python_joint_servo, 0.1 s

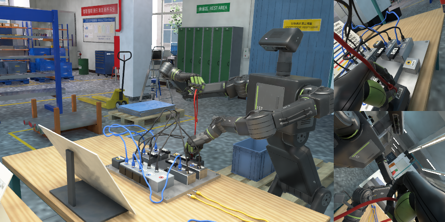R joints 59 61 -33 102 150 -90 -70, 345 -196 371, -8 61 -79, -43 69 58, 0, tips 16 40 106, 19 49 108, 7 45 63, -10 43 56, -22 42 51. L joints 78 -1 -107 103 27 -64 99, 375 -190 76, 2 -24 -97, -88 45 -13, 5, tips 15 -37 123, 24 -57 125, 5 -56 124, -10 -43 56, -22 -42 51. Torso joints 454. Base. Camera 1182 950 612, -49 -84 -23, -87 49 3
right.servo_j([1.024, 1.058, -0.570, 1.773, 2.618, -1.563, -1.222])
right.gripper.move(0.000)
right.move_thumb(0.016, 0.040, 0.106)
right.move_index(0.019, 0.049, 0.108)
right.move_middle(0.007, 0.045, 0.063)
right.move_ring(-0.010, 0.043, 0.056)
right.move_little(-0.022, 0.042, 0.051)
left.servo_j([1.359, -0.011, -1.862, 1.790, 0.475, -1.115, 1.736])
left.gripper.move(0.005)
left.move_thumb(0.015, -0.037, 0.123)
left.move_index(0.024, -0.057, 0.125)
left.move_middle(0.005, -0.056, 0.124)
left.move_ring(-0.010, -0.043, 0.056)
left.move_little(-0.022, -0.042, 0.051)
torso.move(0.454)
base.move(0.000, 0.000, 0.000)

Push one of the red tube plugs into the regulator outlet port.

right.servo_j([1.025, 1.058, -0.570, 1.773, 2.618, -1.563, -1.220])
right.move_thumb(0.019, 0.046, 0.103)
right.move_index(0.021, 0.044, 0.104)
right.move_middle(0.007, 0.044, 0.063)
right.move_little(-0.021, 0.041, 0.051)
left.servo_j([1.357, -0.010, -1.864, 1.792, 0.482, -1.119, 1.733])
left.gripper.move(0.000)
left.move_thumb(0.018, -0.059, 0.114)
left.move_index(0.020, -0.043, 0.119)
left.move_middle(0.006, -0.045, 0.119)
left.move_ring(-0.011, -0.043, 0.056)
